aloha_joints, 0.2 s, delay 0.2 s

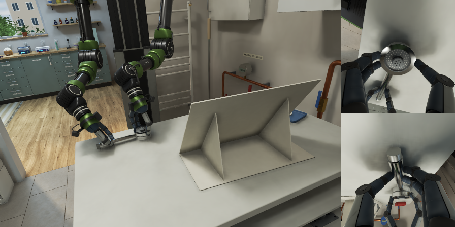R joints 11 6 78 42 -56 155, 541 -186 23, -6 47 -88, -99 -14 0, 16, tips 0 -17 145, 12 17 146, -12 14 145. L joints -38 16 72 -37 -73 -109, 519 -48 41, -1 -1 -100, 89 45 -1, 69, tips 0 43 144, 12 -43 145, -12 -43 145. Torso joints 781. Base. Camera 1327 -82 480, -89 18 -43, 23 97 -8
[-0.670, 0.279, 1.264, -0.643, -1.279, -1.895, 0.55, 0.000, 0.043, 0.144, 0.012, -0.043, 0.145, -0.012, -0.043, 0.145, 0.194, 0.099, 1.366, 0.733, -0.979, 2.714, 0.13, 0.000, -0.017, 0.145, 0.012, 0.017, 0.146, -0.012, 0.014, 0.145, 0.781, 0.000, 0.000, 0.000]

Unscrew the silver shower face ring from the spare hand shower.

[-0.663, 0.516, 0.902, -0.581, -1.809, -1.006, 0.43, 0.000, 0.032, 0.143, 0.012, -0.035, 0.144, -0.012, -0.035, 0.144, 0.194, 0.099, 1.366, 0.732, -0.977, 2.714, 0.01, 0.000, -0.004, 0.140, 0.012, 0.004, 0.141, -0.012, 0.006, 0.142, 0.781, 0.000, 0.000, 0.000]
